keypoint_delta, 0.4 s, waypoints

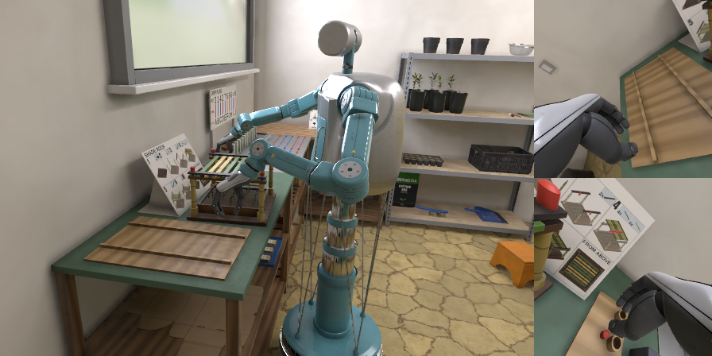R -206 520 1867, 0 100 0, -96 0 28, 25, tips 15 27 124, 21 67 126, 4 67 125. L -107 474 1076, 0 100 0, 98 0 17, 28, tips 15 -25 124, 21 -68 125, 4 -68 125. Base. Camera 1456, 1 32 95, 100 -3 0

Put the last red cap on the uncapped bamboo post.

R514572536504500507492499495t500500500i500500500m500500500 L500500500504501501495501499t500500500i500500500m500500500
